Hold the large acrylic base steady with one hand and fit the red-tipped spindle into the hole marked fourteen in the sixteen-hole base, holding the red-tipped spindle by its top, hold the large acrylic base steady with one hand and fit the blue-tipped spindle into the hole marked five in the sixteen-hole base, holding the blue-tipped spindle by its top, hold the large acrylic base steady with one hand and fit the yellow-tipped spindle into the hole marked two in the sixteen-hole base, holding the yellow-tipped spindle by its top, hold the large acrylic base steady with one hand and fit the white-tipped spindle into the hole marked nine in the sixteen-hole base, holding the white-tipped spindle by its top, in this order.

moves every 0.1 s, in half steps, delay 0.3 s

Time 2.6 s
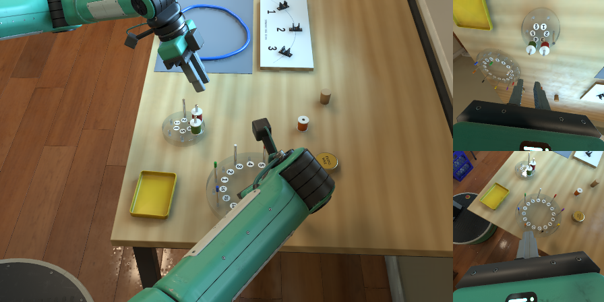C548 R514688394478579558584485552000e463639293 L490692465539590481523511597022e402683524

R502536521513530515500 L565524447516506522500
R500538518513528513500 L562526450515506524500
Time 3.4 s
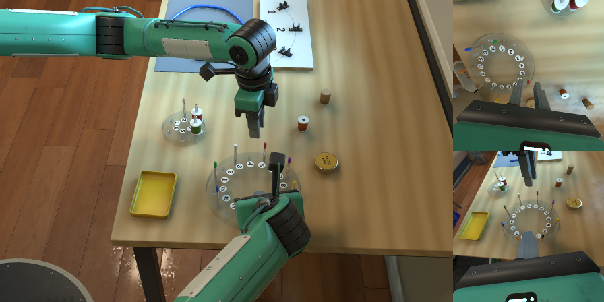C548 R515704403492563577599498512000e461652289 L517703444504600498531501595022e438675490

L500498500500500500500
hold
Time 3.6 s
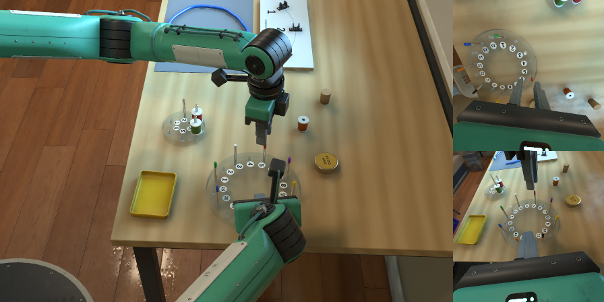C548 R515706403493562578600500509000e461654289 L519704443500600500532500595022e440673486

hold
hold
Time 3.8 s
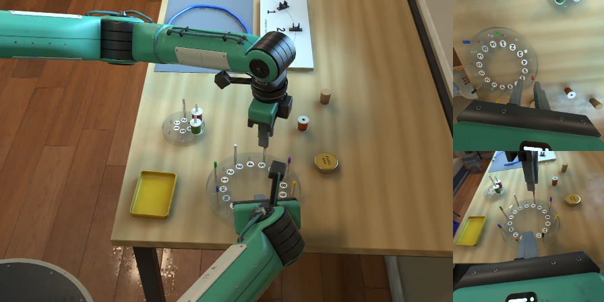C548 R515706403493562578600500509000e461654289 L519704443500600500532500595022e440673486

hold
R496496499 L496498501
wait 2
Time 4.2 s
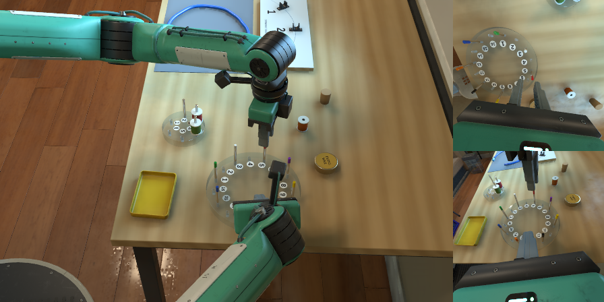C548 R515706403493562578600500509000e461654289 L519704443500600500532500595022e441673486

hold
R498506502
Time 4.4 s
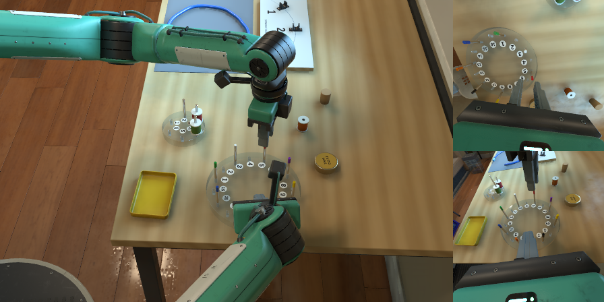C548 R515706403493562578600500509000e461654289 L519704443500600500532500595022e440673486

R498536502
R498560500
R498564500500502502500 L498498500
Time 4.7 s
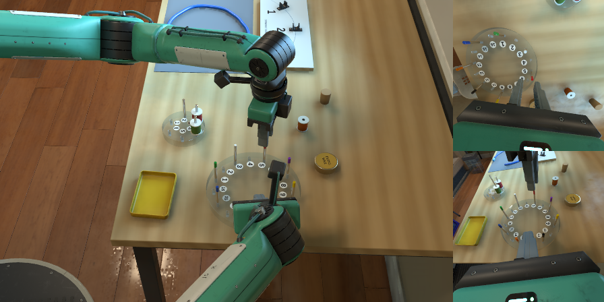C548 R515707403493562578600500509000e461654289 L519704443500600500532500595022e440673486

R498550500
R496532499500500500500
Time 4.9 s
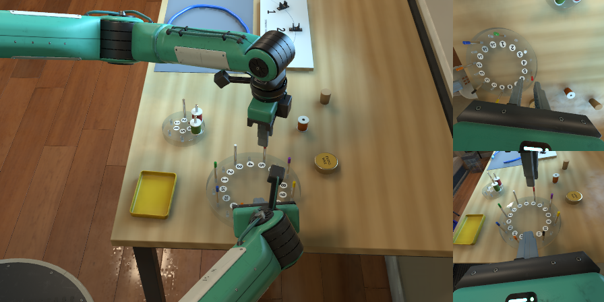C548 R514713403493562578600500509000e460658290 L519704443500600500532500595022e440673486

R498516500
R498508500
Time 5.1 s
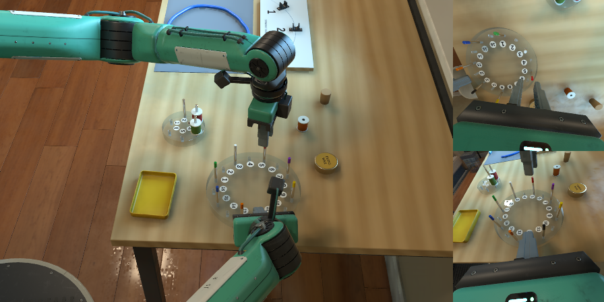C548 R514719403493562578600501508000e460662291 L519704443500600500532500595022e440673486

R498510500
R498512500
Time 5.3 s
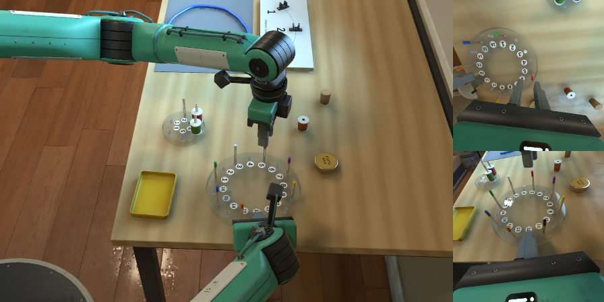C548 R514721403493562578600501508000e460663291 L519704443500600500532500595022e440673486

hold
hold
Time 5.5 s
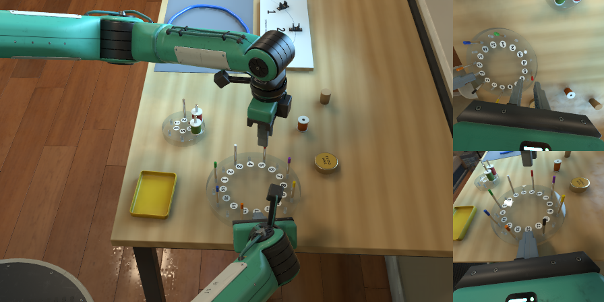C548 R514721403493561579600501508000e460664291 L519704443500600500532500595022e440673486

L500514508
L501528515
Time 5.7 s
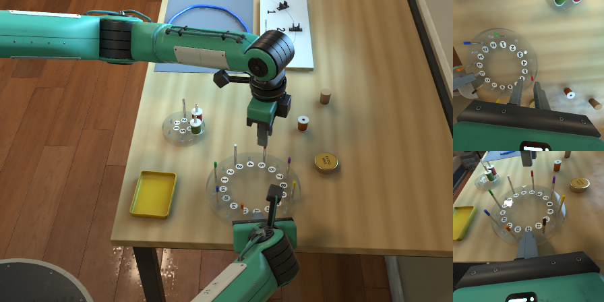C548 R514721403493561579600501508000e460664291 L519704443500600500532500595022e440673486

L501532513
R498510500 L499524506
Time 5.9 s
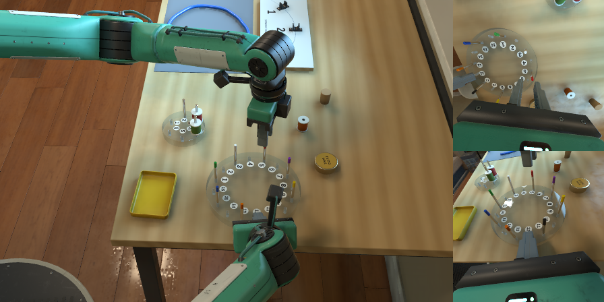C548 R514721403493561579600501508000e460664291 L519705443500600500532500595022e440674486

L498518500
L498514498
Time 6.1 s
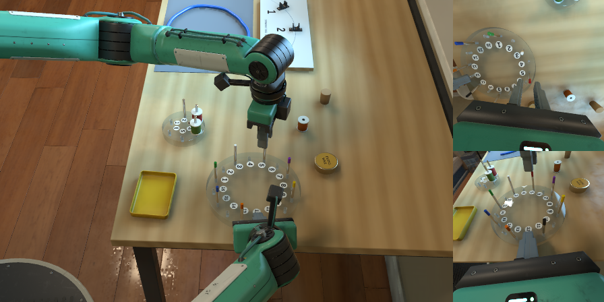C548 R514721403493561579600501508000e460664291 L519709445500600500532500595022e439675487

R498508500 L498510500
hold
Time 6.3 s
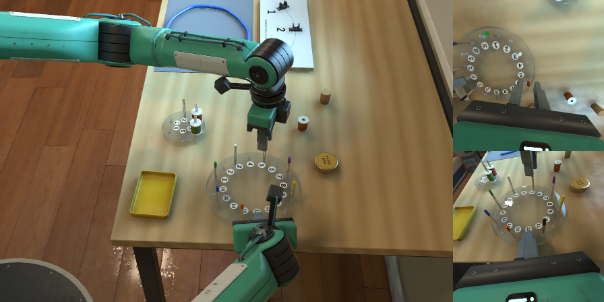C548 R514721403493561579600501508000e460664291 L519711445500600500532500595022e439676487

L500500500
L500498500500500500478
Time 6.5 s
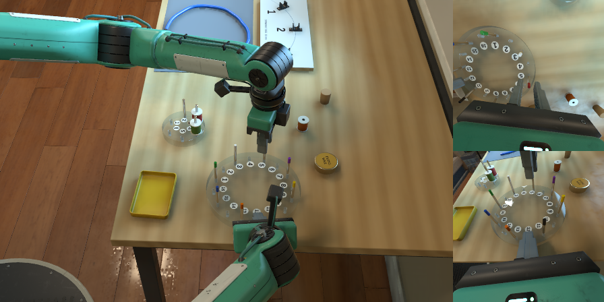C548 R514721403493561579600501508000e460664291 L519712445500600500532500595022e439677487

hold
L498498500
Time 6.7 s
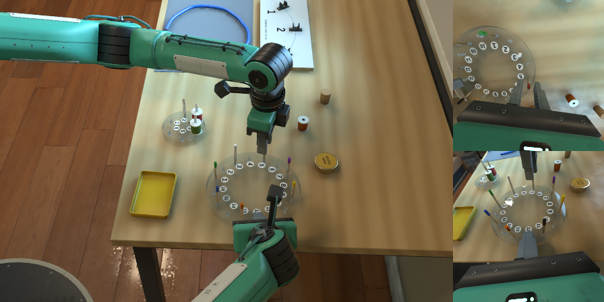C548 R514721403493561579600501508000e460664291 L519713445500600500532500595022e438677487

hold
hold
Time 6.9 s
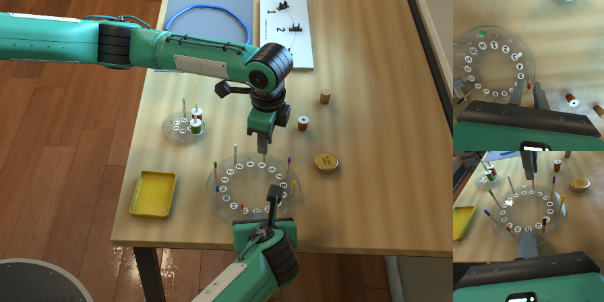C548 R514721403493561579600501508000e460664291 L519713445500600500532500595005e439677487

hold
L498488500
L498476500
L498466500
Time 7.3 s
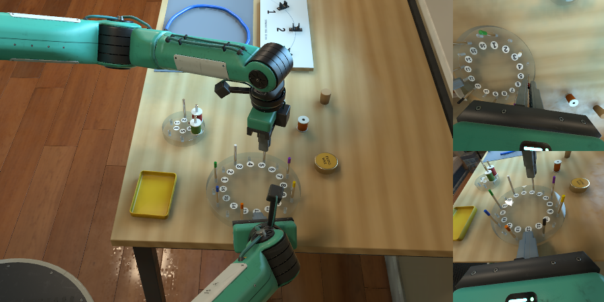C548 R514721403493561579600501508000e460664291 L519713445500600500532500595005e439677487

L498466498
L490472481
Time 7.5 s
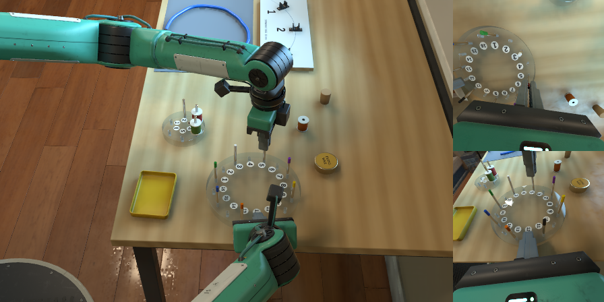C548 R514721403493561579600501508000e460664291 L519710445500600500532500595005e439676487

R498510500 L478484460e507488495
L468492440e508476502
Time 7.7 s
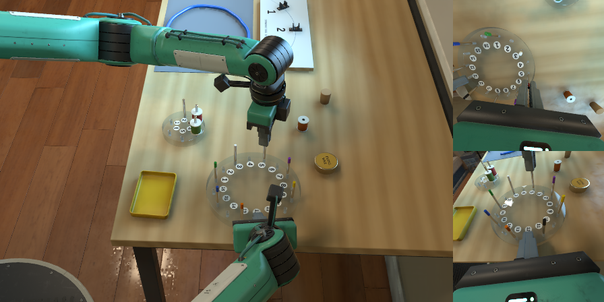C548 R514721403493561579600501508000e460664291 L519707445500600500532500595005e439675487

L460496430e511476498
L457498425e510482492
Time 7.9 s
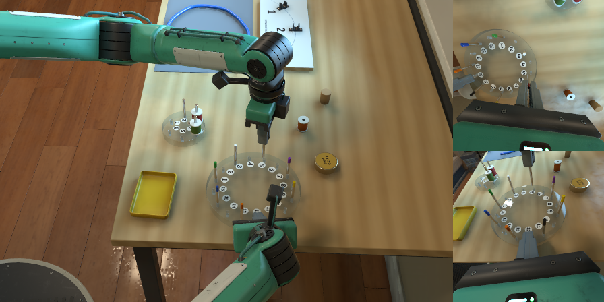C548 R514721403493561579600501508000e460664291 L517705441500600500532500595005e440674487

L456498423e512486484
L457496423e511492480
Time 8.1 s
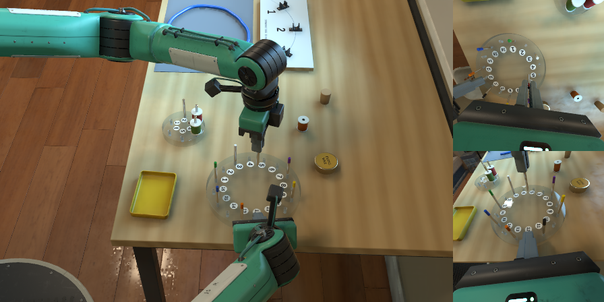C548 R514721403493561579600501508000e460664291 L513704433500600500532500595005e441671487

L457500425e515484477
L462502432e513488476
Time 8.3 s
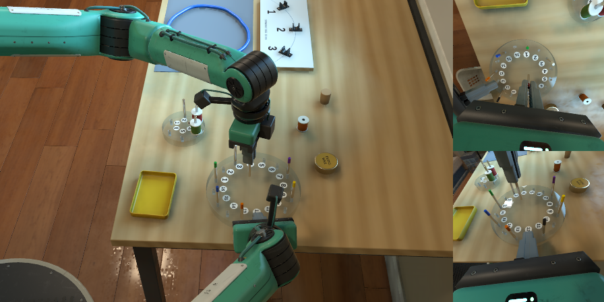C548 R514721403493561579600501508000e460664291 L508704425500600500532500595005e442669486

L468506442e510500474
L479510465
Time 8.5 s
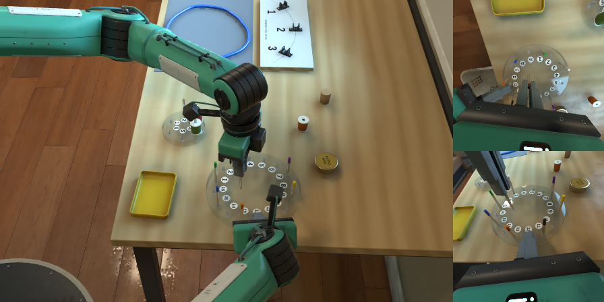C548 R514721403493561579600501508000e460664291 L504705417500600500532500595005e443668484

L492508490
hold
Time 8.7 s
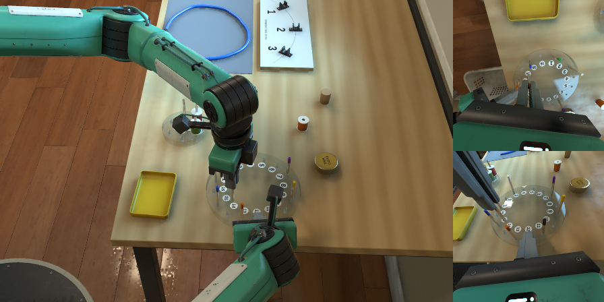C548 R514721403493561579600501508000e460664291 L500705410500600500532500595005e444668481

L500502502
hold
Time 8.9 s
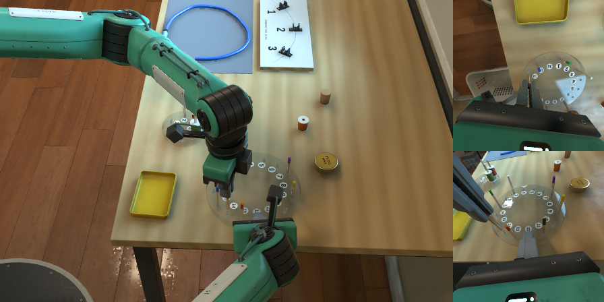C548 R514721403493561579600501508000e460664291 L499706408500600500532500595005e444668481

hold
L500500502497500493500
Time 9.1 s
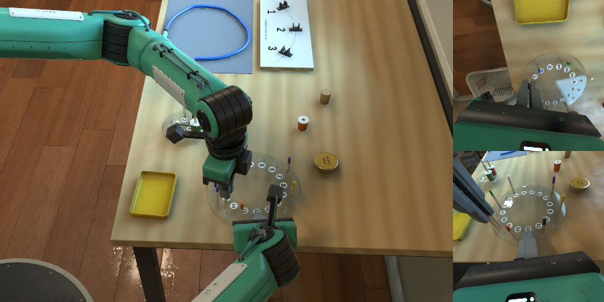C548 R514721403493561579600501508000e460664291 L499706409500600500532500595005e444669481

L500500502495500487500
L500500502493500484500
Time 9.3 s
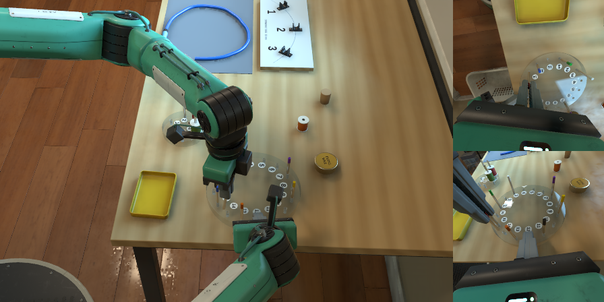C548 R514721403493561579600501508000e460664291 L499707409500600500532500595005e444669481

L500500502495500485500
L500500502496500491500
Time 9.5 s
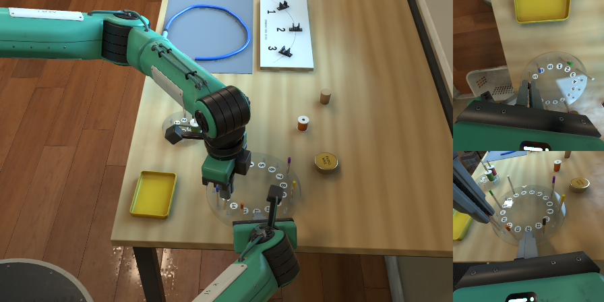C548 R514721403493561579600501508000e460664291 L499707409505600498532500595005e443669483

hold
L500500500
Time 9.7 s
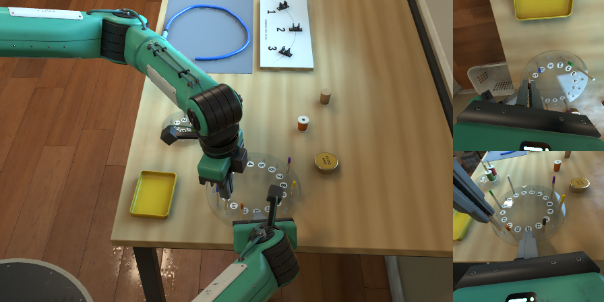C548 R514721403493561579600501508000e460664291 L499707409511599497532500595005e442670485

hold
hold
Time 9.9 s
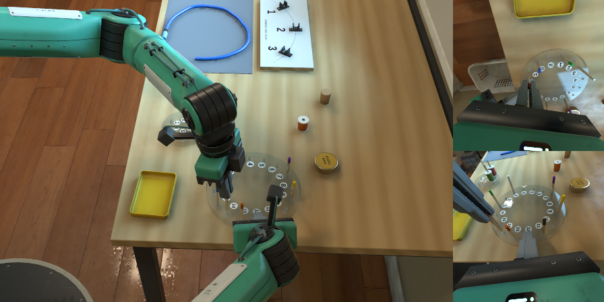C548 R514721403493561579600501508000e460664291 L499707409512599496532501595005e442671486

hold
L500500502
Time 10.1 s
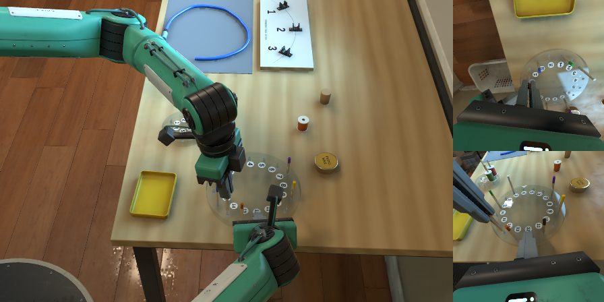C548 R514721403493561579600501508000e460664291 L499707409512599496532501595005e442671486

L500504502
L500506502
L500508502
L500510502
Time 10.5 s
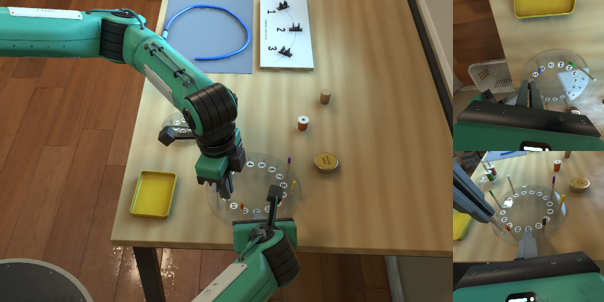C548 R514721403493561579600501508000e460664291 L499707409512599496532501595005e442671486

L498512502
L498510500
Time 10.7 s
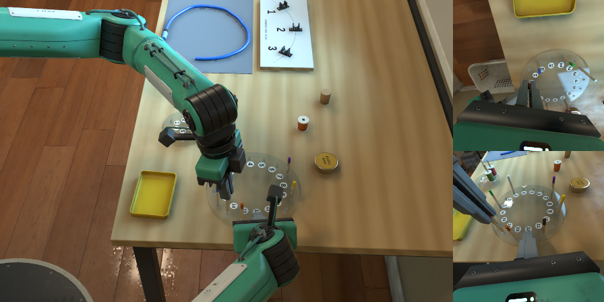C548 R514721403493561579600501508000e460664291 L500708409512599496532501595005e441671486

L498510500
L500510500
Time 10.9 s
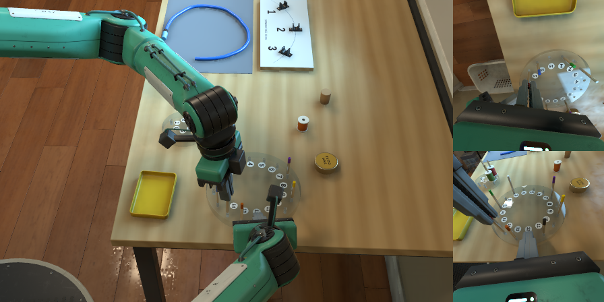C548 R514721403493561579600501508000e460664291 L499710409512599495532501595005e441672486

L500512500
L498510500
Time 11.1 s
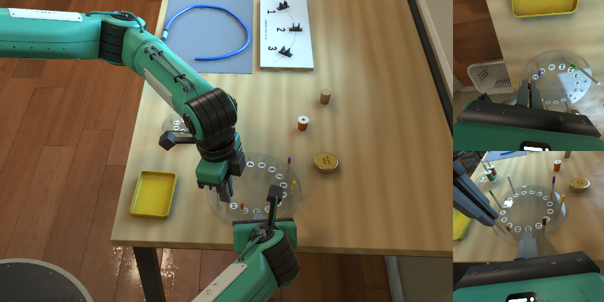C548 R514721403493561579600501508000e460664291 L499711409512599496532500595005e441673486

hold
hold
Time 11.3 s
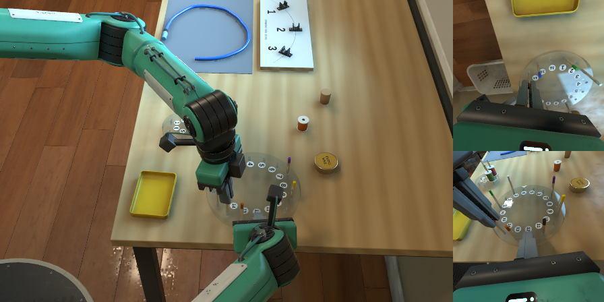C548 R514721403493561579600501508000e460664291 L500712409512599496532500595005e441673486

L500502502500500500517
hold
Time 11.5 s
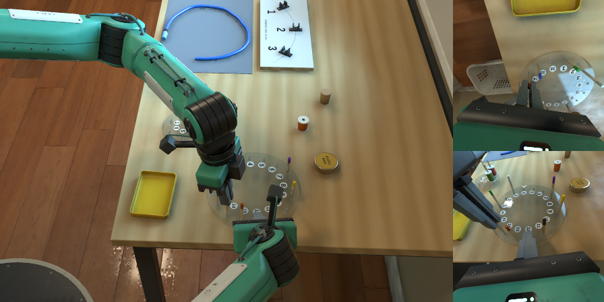C548 R514721403493561579600501508000e460664291 L499713409512599496532500595005e441674486

hold
L498498500
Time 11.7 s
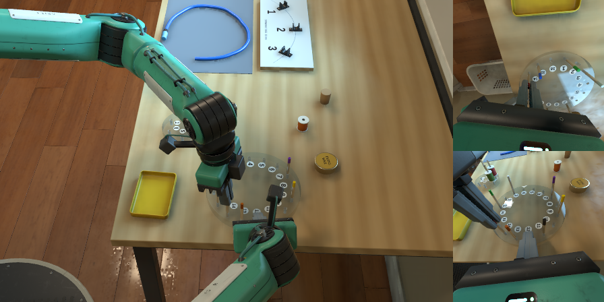C548 R514721403493561579600501508000e460664291 L499713409512599496532500595017e440674486

L498494500
L500476500
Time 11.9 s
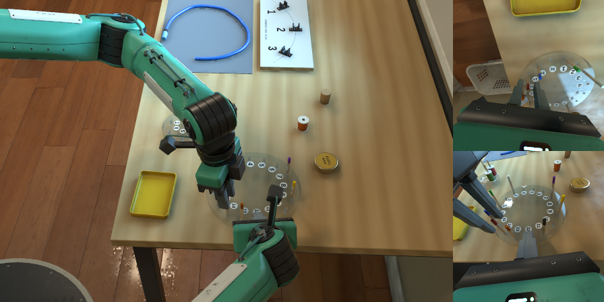C548 R514721403493561579600501508000e460664291 L499713409512599496532500595022e440674486

L498462502502500502500
L489464512503500507500
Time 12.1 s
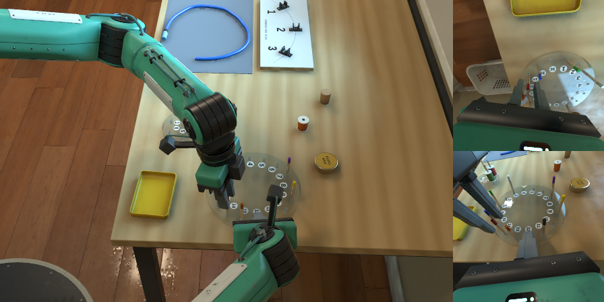C548 R514721403493561579600501508000e460664291 L499713409512599496532500595022e440674486

L483474523506500511500
L477490530507500516500
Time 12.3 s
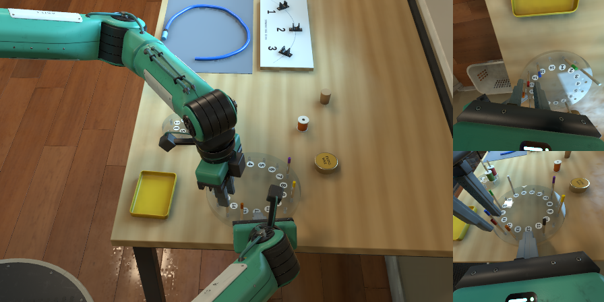C548 R514721403493561579600501508000e460664291 L499709409511599496532500595022e441672486

L476504527504500517500
L484510517504500511500
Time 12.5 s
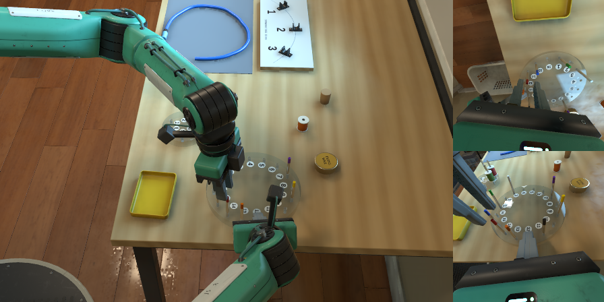C548 R514721403493561579600501508000e460664291 L497706412507600498532500595022e441670486

L494510507
hold
